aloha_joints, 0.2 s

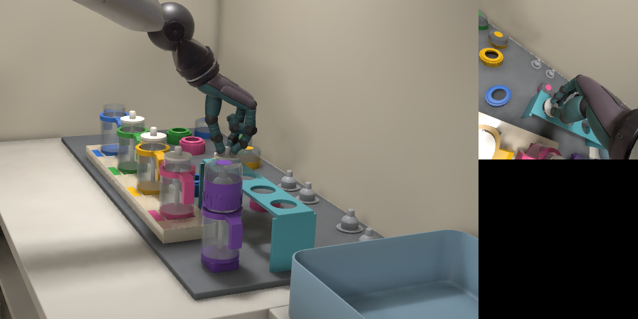R joints 33 34 24 86 -9 26 -8, 649 -132 939, 0 0 -100, 100 -4 0, 6, tips 15 33 125, 24 53 126, 6 56 125, -10 41 66, -22 39 60. Torso joints 598. Base. Camera 102 -1340 1315, 41 87 -29, 91 -41 4
[0.579, 0.590, 0.414, 1.500, -0.159, 0.462, -0.142, 0.06, 0.015, 0.033, 0.125, 0.024, 0.053, 0.126, 0.006, 0.056, 0.125, -0.010, 0.041, 0.066, -0.022, 0.039, 0.060, 0.598, 0.000, 0.000, 0.000]

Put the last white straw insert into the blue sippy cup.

[0.588, 0.526, 0.436, 1.431, -0.132, 0.592, -0.149, 0.00, 0.016, 0.043, 0.122, 0.023, 0.054, 0.125, 0.006, 0.052, 0.124, -0.010, 0.041, 0.063, -0.021, 0.040, 0.058, 0.598, 0.000, 0.000, 0.000]
